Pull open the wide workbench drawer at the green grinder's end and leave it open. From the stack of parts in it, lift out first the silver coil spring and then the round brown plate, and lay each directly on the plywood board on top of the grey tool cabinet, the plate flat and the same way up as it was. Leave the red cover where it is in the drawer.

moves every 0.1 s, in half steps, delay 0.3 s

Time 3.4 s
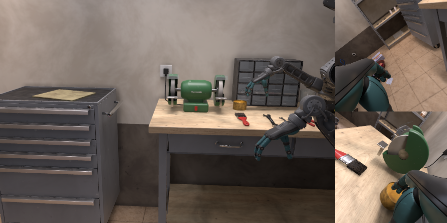C514 R638582680501600500400501504096t515488623i521606624m504606625r487607622e742573672 L599600493500600500600500495096t515512623i521394624m504394625r487393622e683611461

hold
E509497
E533489
E566479
E599468
E623460
E632457
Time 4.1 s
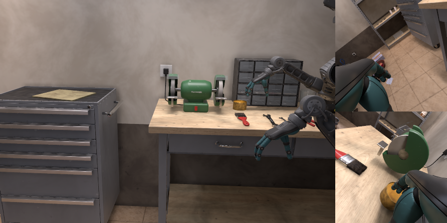C514 R638582680501600500400501504096t515488623i521606624m504606625r487607622e742573672 L599600493500600500600500495096t515512623i521394624m504394625r487393622e683611461

E626459
E605466
E572477
hold
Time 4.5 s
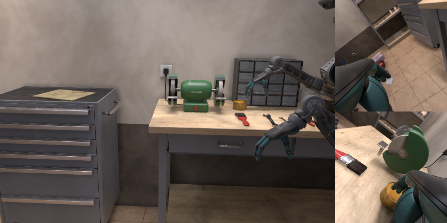C514 R638582680501600500400501504096t515488623i521606624m504606625r487607622e742573672 L599600493500600500600500495096t515512623i521394624m504394625r487393622e683611461

hold
hold
hold
hold
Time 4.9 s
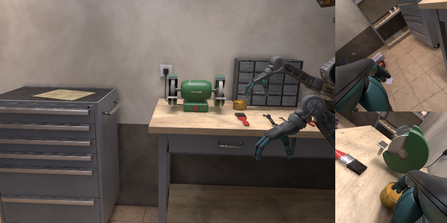C514 R638582680501600500400501504096t515488623i521606624m504606625r487607622e742573672 L599600493500600500600500495096t515512623i521394624m504394625r487393622e683611461

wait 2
R500494500 L500494500
R500480500e500482500 L500480500e500482500
R500464500e500464500 L500464500e500464500
R500452500e499454502 L500452500e498454499
R500452500e498456501 L500452500e494456500
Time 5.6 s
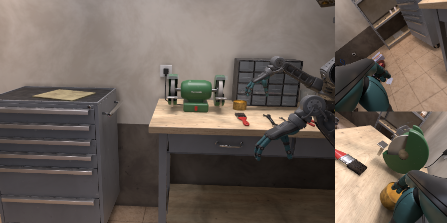C514 R638582680501600500400501504096t515488623i521606624m504606625r487607622e742573672 L599599493500600500600500495096t515512623i521394624m504394625r487393622e683611461

R500452500e498458501 L500452500e496458501
R500460500e500460500 L500460500e500458500
R500472500e505462495 L500472500e511462499
Le511478499
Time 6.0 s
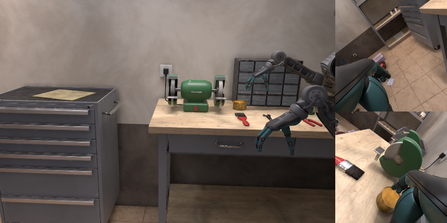C514 R638573680501600500400501504096t515488623i521606624m504606625r487607622e742564673 L599590493500600500600500495096t515512623i521394624m504394625r487393622e682603461

hold
hold
hold
hold
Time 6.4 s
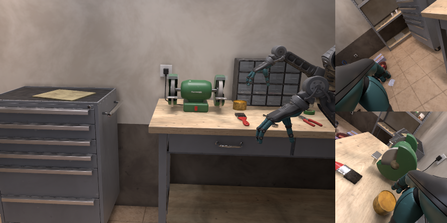C514 R638567680501600500400501505096t515488623i521606624m504606625r487607622e742557672 L599584493500600500600500495096t515512623i521394624m504394625r487393622e683595461

R493504475493496504500t500508501i500493501m500492500r500492500 L498518520502504509500t500492501i500507501m500508500r500508500
R484510448485492508500t500512501i500488501m500488500r500488500 L498540545503508518500t500489501i500512501m500512500r500512500
R478518425478490512500t500514501i500486501m500488500r500488500 L498560564505510524500t500486501i500514501m500512500r500512500
R473522411471488515500t500512500i500489500m500488500r500488500 L498568574506514529500t500488500i500511500m500512500r500512500
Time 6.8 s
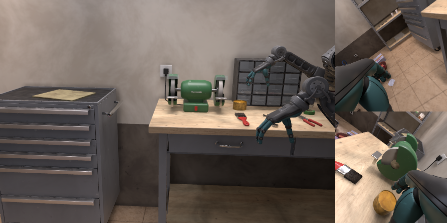C514 R638567680501600500400501504096t515488623i521606624m504606625r487607622e742557672 L599584493500600500600500495096t515512623i521394624m504394625r487393622e683595461

R470524402468486516500t500512500i500489500m500488500r500488500e501526482 L500566573510518532500t500488500i500511500m500512500r500512500
R470522400470484516500t500512500i500490500m500488500r500488500 L503560563514520531500t500488500i500510500m500512500r500512500
R470524400470486516500t500504500i500499500m500499500r500495500 L505550554516522530500t500488500i500511500m500512500r500512500
R468524401470486516500t501517498i500492499m500496499r500496500 L508544546517522528500t500490500i500512500m500512500r500512500
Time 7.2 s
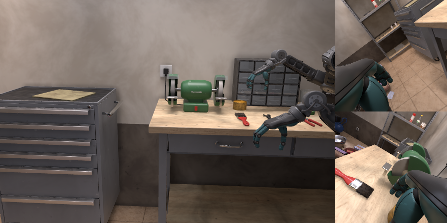C514 R633570665493598484400493498072t515503625i521590626m504592625r488592622e742562669 L597595505484599504598516488072t515497625i521410626m504408625r488408622e697598463

R466522401471488513500t500503500i500495500m500495500r500496500 L507538541517524528500t500499500i500502500m500501500r500506500
R466520401476488510500i500496500m500495500 L507538540518524526500t501484497i500509498m500505499r500504500
R462516400484490506500t500503500i500496500m500499500 L507534535520524526500t500497500i500503500m500503500
R458514399490494499500t500498500i500500499m500499500 L507532533520524524500i500502500m500501500
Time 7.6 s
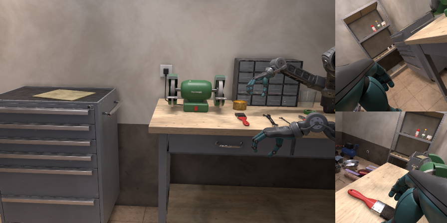C514 R626575642485591462403480491052t515516624i521581625m504583625r488581622e741567666 L597606518465592518589538477043t515482625i521425626m504424625r488424622e711597460

R456510398496496491500i500501500 L506530531520526524500t501488497i500508498m500505499
R455508402504498487500 L506528529518524524500t500501500i500499500m500501500
R458504415509500484500e385476538 L504524524517520521500
R463500431511502482500e385474530 L505520520514518516500
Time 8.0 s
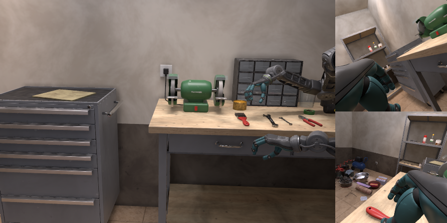C514 R618579620485585450404475487042t515520624i521575625m504579625r488578622e732571667 L599613527454581537575558468033t515476624i521429625m504428625r488428622e714593452

R467500441513504483500e388488507 L505518518512518516500
R465500442516506480500 L505520520514520516500
R465498440519504478500 L505522520515520519500
R463496440521504477500 L502524521515522519500
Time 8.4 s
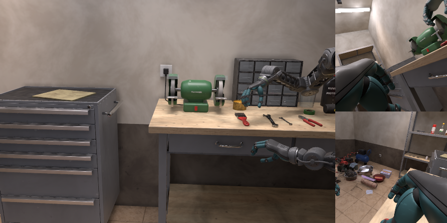C514 R609580602496589454402487485046t515516624i521577625m504578625r488578622e708566675 L600618534449568554560572465032t515476624i521429625m504429625r488428622e706589442

R461496439524506474500 L504526528517524521500
R460494437525506472500 L506526529519526522500
R460494435525504472500 L506528529519526522500
R462496435527504472500 L506528531516526523500
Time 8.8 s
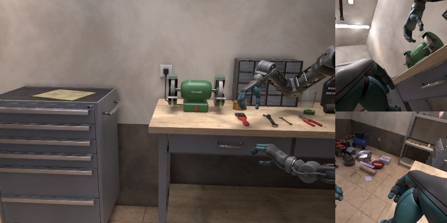C514 R602581590509594466401505487046t515516624i521577625m504577625r488578622e682570668 L601622539450554568544583466033t515477624i521429625m504429625r488428622e694586438

R462498435526504474500 L505528533516526523500
R466498443521504477500e419456427 L504522528515524519500
R475498455518502482500e438448453 L502516521513518514500
R484498475512502489500e463460475 L502512513507512510500
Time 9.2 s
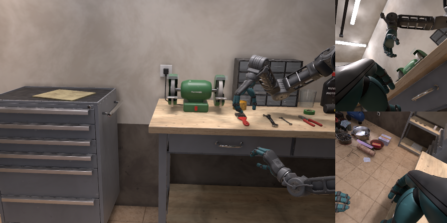C514 R594580576529594483404528494046t515516624i521577625m504577625r488578622e656568649 L603627546456536582523593472033t515477624i521429625m504429625r488428622e682588445

Re486482492
hold
L502500501
R500500500
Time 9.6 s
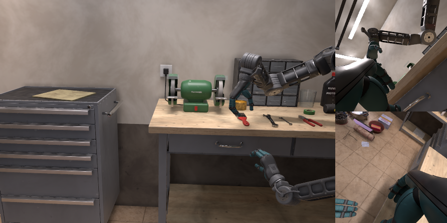C514 R589579567542591495409542501046t515516624i521577625m504577625r488578622e642559637 L603631551465523591508597479033t515477624i521429625m504429625r488428622e674590456

B504500495
B516500481
B532500463
B544501450
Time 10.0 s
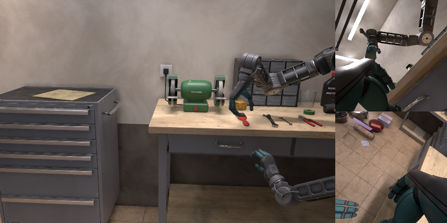C514 R589579567542591495409542501046t515516624i521577625m504577625r488578622e642558637 L604631551465523591508597479033t515477624i521429625m504429625r488428622e674591456

B546503447
B539504454
B525503470
hold
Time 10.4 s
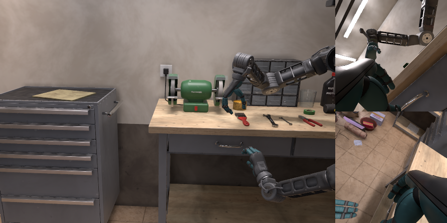C514 R580579579541591491410542510046t515516624i521577625m504577625r488578622e639558644 L593631562473523594506597478033t515477624i521429625m504429625r488428622e654591461

hold
hold
hold
hold
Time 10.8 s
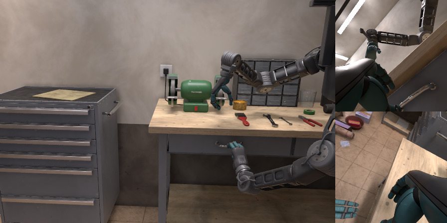C514 R571579592540591487411542518046t515516624i521577625m504577625r488578622e637558651 L582630573483523596503597478033t515477624i521429625m504429625r488428622e634591467

hold
hold
L504502522
L504502549i500501500
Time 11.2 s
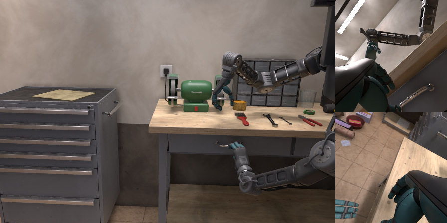C514 R572579591540591487411542518046t515516624i521577625m504577625r488578622e637558650 L584631573482523596504597478033t515477624i521429625m504429625r488428622e635591467

L504502563
L506504563500498500500
L503506556
L501506552t500497500i500503500m500504500r500504500
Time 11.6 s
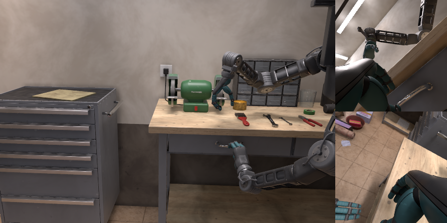C514 R572579591540591487411542518046t515516624i521577625m504577625r488578622e637558650 L584631577482523596504597478033t515477624i521429625m504429625r488428622e634591470

L498504548t500491498i500505499m500502499
L498502540t500497500i500503500m500503500
L500502522t501491498i500505499m500503499
Lt500504501i500499500m500499500
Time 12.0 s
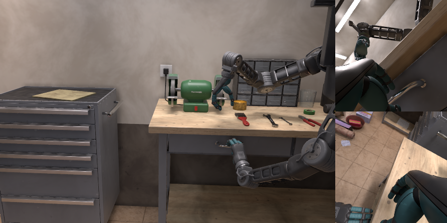C514 R572579591540591487411542518046t515516624i521577625m504577625r488578622e637558650 L585632590482523596504597478032t515477624i521430625m504430625r488429622e634593481

L500500500t501493499i500505499m500502500
Lt499500501i500502501m500503501r500505500
hold
Lt499500501i500502501m500504500r500505500
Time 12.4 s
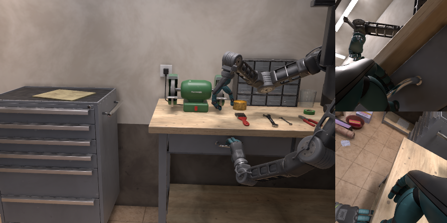C514 R572579591540591487411542518046t515516624i521577625m504577625r488578622e637558650 L585633595482523596504597478020t516469623i521435624m504433624r488432622e633593486

Lt500498501i500505500m500505500r500505500
Lt500497500i500506500m500505500r500505500
Lt500496500i500506500m500505500r500501500
Lt500495500i500506500m500505500
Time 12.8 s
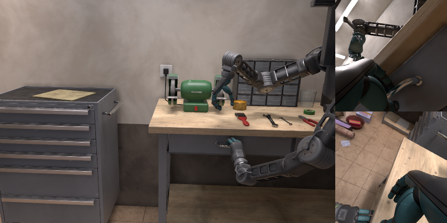C514 R572579591540591487411542518046t515516624i521577625m504577625r488578622e637558650 L585632595482523596504597478017t515469624i521437626m504436625r488437622e633593486

Li500506500m500505500
Lt500496500i500505500m500505500r500500499
Lt500495500i500502499m500505500
L500502496t500495500
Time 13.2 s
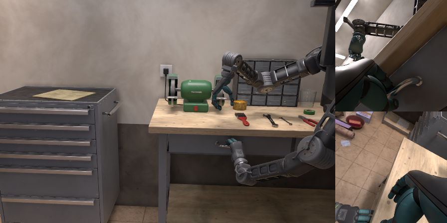C514 R572579591540591487411542518046t515516624i521577625m504577625r488578622e637558650 L585632595482523596504597478006t515464624i521445626m504443625r487438622e633593486

L500504480t500494498i499508498m500502499
L498502460t502479490i498517493m500507495r500503499
L496502433t505467481i497527488m501513492r501505498
L495502405t506463477i499530485m501515491r501506498
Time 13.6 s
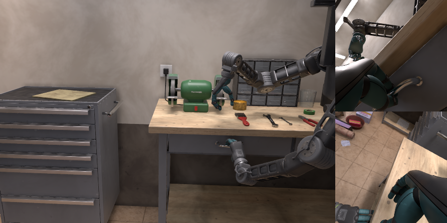C514 R572579591540591487411542518046t515516624i521577625m504577625r488578622e637558650 L585632595482523596504597478000t515460625i521446626m504447626r487438621e633593486

L492502385
L495502383m499512493r500504499
L496502389
L496502391
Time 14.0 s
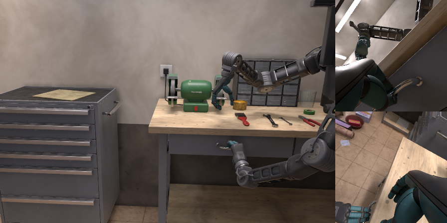C514 R572579592540591487411542518046t515516624i521577625m504577625r488578622e637558650 L584632586482522596504597478000t516458623i521447626m506449625r488439621e634593477

L494502389
L492502385
L492502385
L492502385e503472448
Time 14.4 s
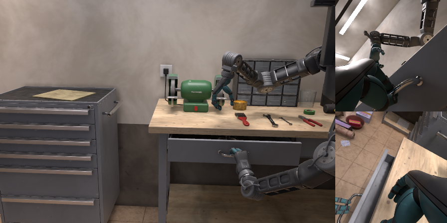C514 R572579592540591487411542518046t515516624i521577625m504577625r488578622e637558650 L583632563482523596504597478000t516458623i521448626m507450625r488440621e636589461

L492502387e500472454
L492502387
L492500391
L492500395
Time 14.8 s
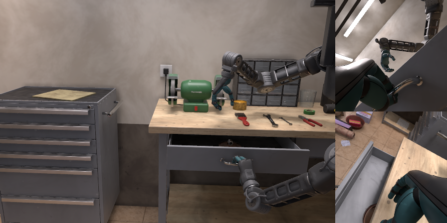C514 R572579591540591487411542518046t515516624i521577625m504577625r488578622e637558650 L582632540482523596504597478000t516457623i521448626m507450625r488440621e638584450

L492500407
L493500423
L493500443
L494500459
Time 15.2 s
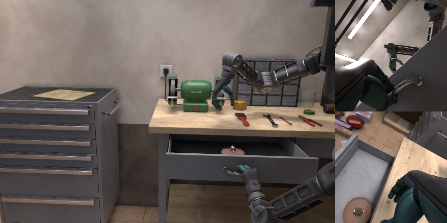C514 R573579591540591487411542518046t515516624i521577625m504577625r488578622e637558650 L581632519482523596504597478000t516458623i521448626m507450625r488440621e639579442

L494500477
L495500489
hold
hold
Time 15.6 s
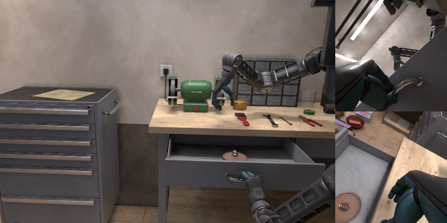C514 R573579591540591487411542518046t515516624i521577625m504577625r488578622e637558650 L580633506482523596504597478000t516458623i521448626m507450625r488440621e639577440

hold
Lt505464479r501505498
hold
hold
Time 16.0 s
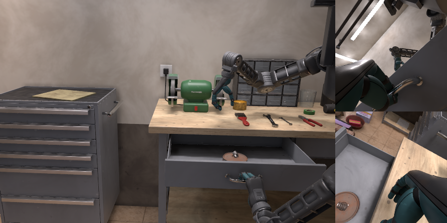C514 R573579591540591487411542518046t515516624i521577625m504577625r488578622e637558650 L580633505482523596504597478000t516457623i521448626m507450625r488440621e639577440

hold
hold
hold
hold
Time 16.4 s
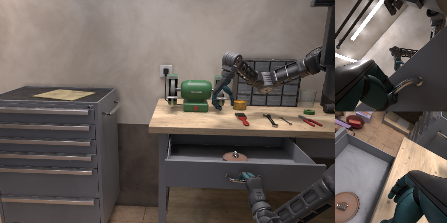C514 R573579591540591487411542518046t515516624i521577625m504577625r488578622e637558650 L580633505482523596504597478000t516458623i521448626m507450625r488440621e639577440

hold
hold
Lt504468482i497524488m498508495r500504499
Lt502477489i499512495m498506496r500503499
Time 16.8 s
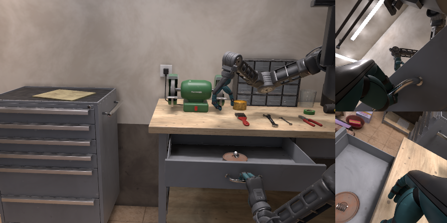C514 R573579591540591487411542518046t515516624i521577625m504577625r488578622e637558650 L580633505482523596504597478000t516458623i521448626m507450625r488440621e639577440

Lt502506503i501483502m498486502r500495501
Lt498547501i502451498m498452500r499466501
Lt499570489i502425482m499433489r498446492
Lt497562484i499445482m500443484r500443483
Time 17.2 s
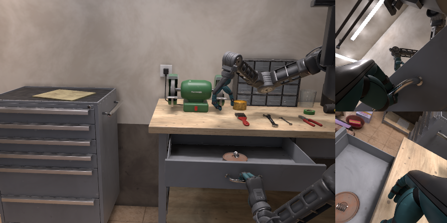C514 R573579591540591487411542518046t515516624i521577625m504577625r488578622e637558650 L580633505482523596504597478000t516458623i522448626m505449625r488440621e639577440

Lt499535483i497475486r501464484
Lt500515489i498491493r501484491
Lt502507494m500493495r500494496
Li500497497
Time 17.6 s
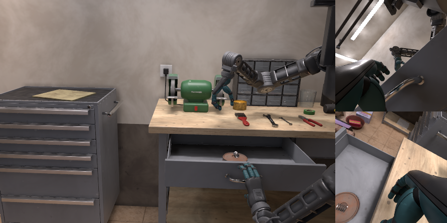C514 R572579591540591487411542518046t515516624i521577625m504577625r488578622e637558650 L579633505482523596504597478096t515521618i523379614m503384617r487387615e639577440

R500502498t500501500i500499500r500499500 L500500496
R508510483501496508500t500506500i500497500m500499500e503498508 L502496478
R513524465503494516500t500501500i500499500m500500501e507496513 L502490458t500496504i500505505m500505505r500505504
R521536448504490522500m500499500e510508505 L500468452i500505505
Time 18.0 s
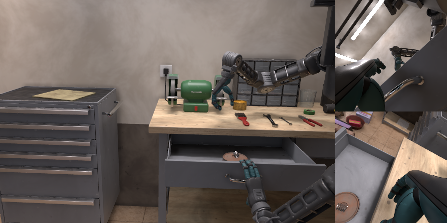C514 R572579591540591487411542518046t515516624i521577625m504577625r488578622e637558650 L579633505482523596504597478096t515536607i521370608m504370609r488370605e639577440

R526546436506488527500e512522495 L495444461498502500500t500496504i500505504m500506504r500505504
R529554428505488531500 L492418477494502499500t500497503i500503502m500504502r500503503
R528556430505488531500 L491396493492502499500t500499500i500502501m500502500
R526564434505488529500 L494388503492502499500t500493503i500506503m500503501
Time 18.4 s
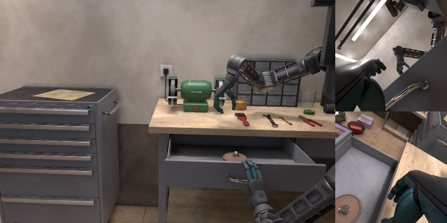C514 R574584585531595491406532515043t515518624i521576625m504577626r488577622e639559652 L580629498482523596504597478096t515533610i521374611m504373612r488373608e639574436

R523566442504488524500 L491390513494502499500t500498501i500499500m500499500
R518556455502490518500 L489400533492502499500t500496503i500502501m500501501
R513542473503494514500 L487412553488504499500t500490506i499506503m500504502
R505522488 L489438555490504501500t500502499i499500500m501500500
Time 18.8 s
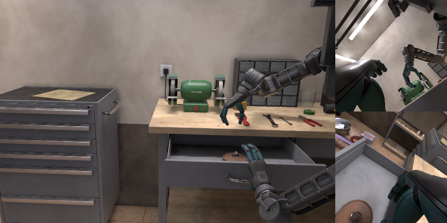C514 R579597570511599498401511507044t515518624i521576625m504576625r488577622e642566649 L578609496483528594504596472096t515530612i521378613m504377614r488376610e642557422

L494462546492502501500i500496498
R500500500 L497484528m500497499
L499494510
hold
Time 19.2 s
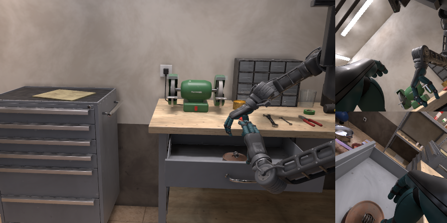C514 R582606564500600500400500502044t515518624i521576625m504576625r488577622e644570646 L576591505486536592504593464096t515523617i521382615m504379615r488376610e641544416

hold
R498524496500502500500
R499552492e507512493
R503572486500504500500e511518489
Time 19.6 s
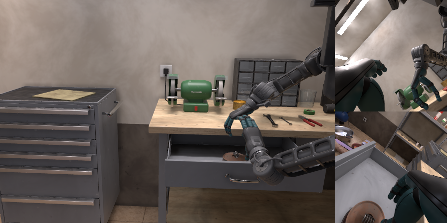C514 R582606564500600500400500502044t515518624i521576625m504576625r488577622e644570646 L576589508486537592503593463096t515529613i521377613m504377614r488376610e641543416

R503576488r500497500
R501566492500504500500t500505500i500497500m500499500
R498552496t500503500m500497500
R498542498t500506500i500496500m500498500
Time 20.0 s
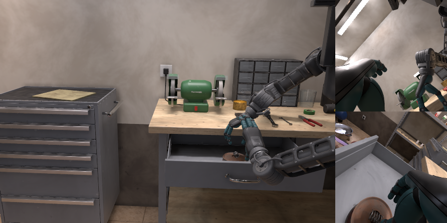C514 R582617562500600500400500504044t515518624i521576625m504576625r488577622e645573645 L576589508486537592503593463096t515529613i521377613m504377614r488376610e641543416

R500536498t500499500i500499500m500501500
R500520500t500499500m500499500
Ri500501500
R500500502
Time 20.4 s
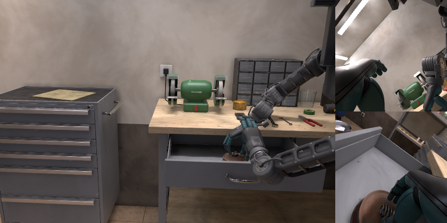C514 R582628561500600500400500505036t515522624i521572625m504574625r488574622e648577642 L576589508486537592503593463096t515529613i521377613m504377614r488376610e641543416

Rt500506500i500494500m500495500r500494500
Rt500512500i500488500m500488500r500488500
Rt500512500i500488500m500488500r500488500
Rt500503500i500498500m500498500r500494500
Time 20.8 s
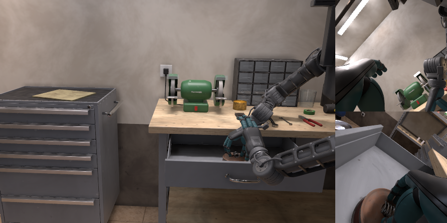C514 R582630561500600500400500505038t515521624i521573625m504573625r488574622e649577641 L576589508486537592503593463096t515529613i521377613m504377614r488376610e641543416

Rt501505498i500497498m500501499r500497500
Rt501512496i500494497m500499498
R500496500t502516495i499491497m500496498
R500472500t501514496
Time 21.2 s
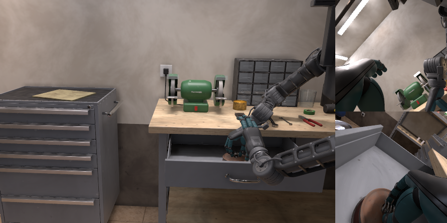C514 R582630561500600500400500505021t515528625i521564626m504565626r488562622e649577642 L576589508486537592503593463096t515529613i521377613m504377614r488376610e641543416

R500444500t501514496i499490498m500495499r500499500e485484509 L500500502498500498500r500501501
R500416500i500489497e477474510 L501502514492496495500t500497501i500502501m500501500
R498398502r500499500e473472508 L503504530487492493500t500499501i500501501m500501501
R490392503500498500500e469468505 L506506545479486488500t500497502i500502501
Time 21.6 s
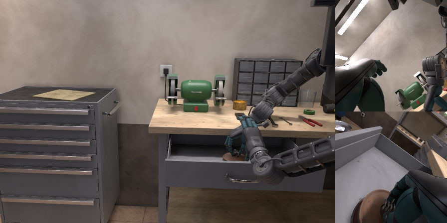C514 R582626561500600500400500505019t515531624i520564625m504565625r488560622e648577642 L576589508486537592504593463096t515529613i521377613m504377614r488376611e641543416

R475398508500496500500e468464503 L507508553475482484500t500493504i500504502m500503501
R446418515500494500500e468460501 L507508557473482484500t500489505i500507503m500504501
R422440523500492500500 L507508559471484483500t500503498i500498500m500499500
R408464538500490500500 L505508559471482483500t500507496i500496498
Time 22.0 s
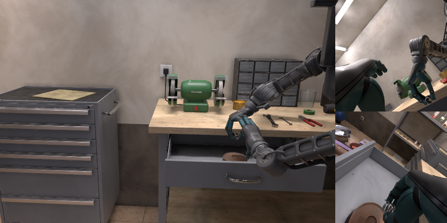C514 R581605561500600500400500504018t515531624i521564625m504565625r488559622e643571644 L577591515482549585513587453096t515526615i521379614m504378615r488377611e641540415

R407480550500490500500 L507508559471482483500
R414488566500492500500 L509510559471482483500i500499499
R423488577500492500500 L506510561471482483500
R432490586500494502500e503472534 L504514561473482484500
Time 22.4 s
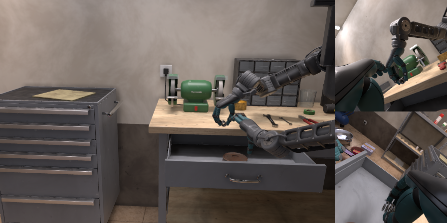C514 R564593568500600500400500498018t515531624i521564625m504565625r488559622e637563644 L578593527480568570531573439096t514526614i521379614m504378615r488377611e641538414

R439490593500494502500 L505518559473482484500
R445488595500494500500 L507522559471482483500
R449488596500494500500 L506526561471484483500e469582557
R449490596500494502500 L506534561471484483500e468588569
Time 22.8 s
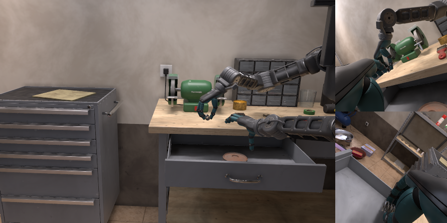C514 R548591585500600500400500493018t515531624i521564625m504565625r488559622e636558649 L580597539481583552547554430096t514528614i521378614m504377615r488377611e638545418

R453490594500494502500 L507542559471482483500
R463490575 L505548559471482485500
R473494554500498500500 L503552556471484485500
R486498527 L504546545477488488500
